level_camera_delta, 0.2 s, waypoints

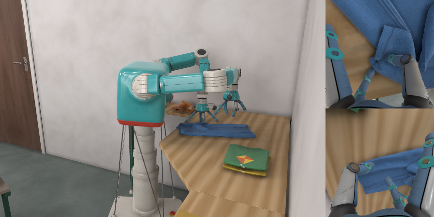R 357 417 1345, 0 100 -1, -41 1 91, 34, tips 0 -24 123, 96 0 108, 0 24 123, -96 0 108. L 245 551 1577, 1 100 -8, 8 -8 -99, 34, tips 0 24 123, 96 0 108, 0 -24 122, -96 0 108. Base. Camera 564, 0 28 96, 100 0 0

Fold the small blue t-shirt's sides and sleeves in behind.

R501500500500500500499t500500500i500500500m500499500r501500501 L500503504500500500466t500483492i495500504m500523488r505500504 B500500500
